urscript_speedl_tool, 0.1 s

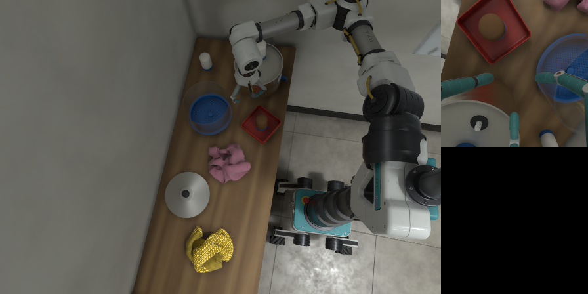R -36 1103 530, -6 100 5, -96 -8 28, 71, tips 0 -42 200, 37 21 200, -36 21 199. Base. Camera 1276, -12 96 27, 99 12 0

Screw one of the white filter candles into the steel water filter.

speedl(in_tool([-0.114, 0.208, 0.015, -0.16, -0.02, 0.63]), a=5)
rq_move(151)
set_thumb([0.000, 0.000, 0.000])
set_index([0.000, 0.000, 0.000])
set_middle([0.000, 0.000, 0.000])
set_base([0.000, 0.000, 0.00])
